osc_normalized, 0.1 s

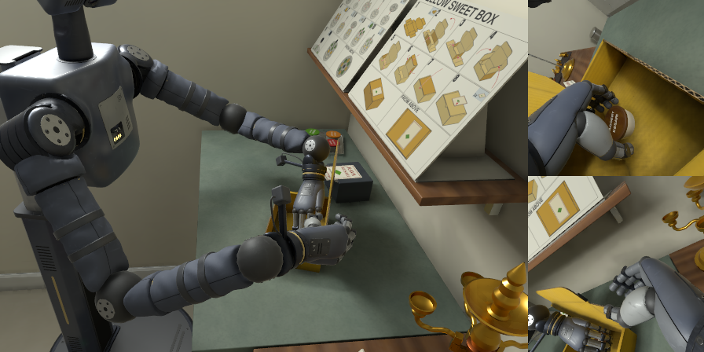R 626 -195 224, 7 95 -31, 100 -8 -1, 24, tips 15 27 125, 21 66 125, 4 66 125, -12 67 121, -28 69 109. L 599 4 26, 23 -14 -96, 33 94 -5, 70, tips 15 -4 124, 21 -89 125, 4 -89 125, -13 -90 122, -26 -88 109. Base. Camera 546 -841 717, -7 85 -53, 99 11 4

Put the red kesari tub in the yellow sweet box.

[0.000, 0.000, 0.000, 0.000, 0.000, 0.000, 0.50, 0.000, 0.000, 0.000, 0.000, 0.000, 0.000, 0.000, 0.000, 0.000, 0.000, 0.000, 0.000, 0.000, 0.000, 0.000, 0.001, 0.000, 0.056, 0.000, 0.000, 0.000, -0.45, 0.000, 0.000, 0.000, 0.000, 0.000, 0.000, 0.000, 0.000, 0.000, 0.000, 0.000, 0.000, 0.000, 0.000, 0.000, 0.000, 0.000, 0.000]
